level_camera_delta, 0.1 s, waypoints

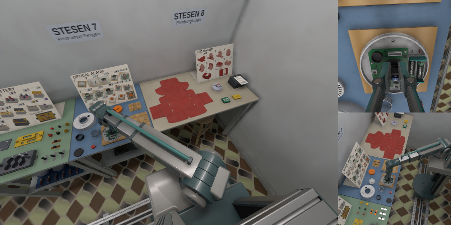R -399 770 420, 0 100 0, 35 0 -94, 13. Base. Camera 830, 0 81 59, 100 0 0

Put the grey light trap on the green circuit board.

R500504500499500498493 B500499500
